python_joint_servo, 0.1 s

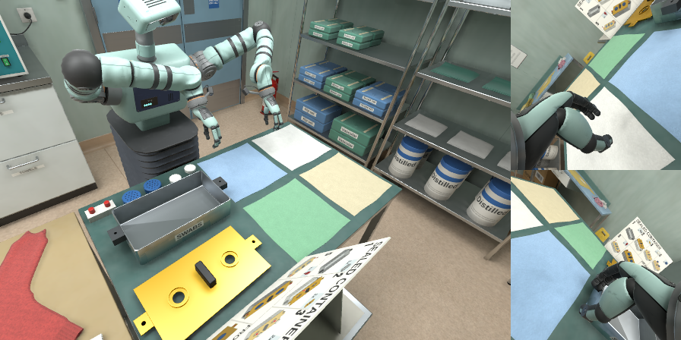R joints 129 40 -92 114 -130 92 -103, 466 26 989, -1 0 -100, 100 0 -1, 38, tips 13 17 104, 18 66 105, 3 70 105. L joints -21 117 32 129 88 -58 78, 455 319 943, -1 0 -100, -100 1 1, 38, tips 13 -17 104, 18 -66 105, 4 -70 105. Torso joints 171. Base. Camera 1127 -379 1517, -56 52 -65, 64 76 6
right.servo_j([2.252, 0.697, -1.610, 1.988, -2.276, 1.611, -1.793])
right.gripper.move(0.038)
right.move_thumb(0.013, 0.017, 0.104)
right.move_index(0.018, 0.066, 0.105)
right.move_middle(0.003, 0.070, 0.105)
left.servo_j([-0.370, 2.040, 0.562, 2.257, 1.540, -1.005, 1.361])
left.gripper.move(0.038)
left.move_thumb(0.013, -0.017, 0.104)
left.move_index(0.018, -0.066, 0.105)
left.move_middle(0.004, -0.070, 0.105)
torso.move(0.171)
base.move(0.000, 0.000, 0.000)

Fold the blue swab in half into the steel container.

right.servo_j([2.190, 0.669, -1.651, 1.956, -2.340, 1.567, -1.755])
right.gripper.move(0.050)
right.move_thumb(0.013, 0.008, 0.104)
right.move_index(0.018, 0.071, 0.105)
right.move_middle(0.003, 0.071, 0.105)
left.servo_j([-0.484, 2.270, 0.594, 2.205, 1.432, -0.844, 1.528])
left.gripper.move(0.050)
left.move_thumb(0.012, -0.008, 0.104)
left.move_index(0.018, -0.070, 0.105)
left.move_middle(0.004, -0.071, 0.105)
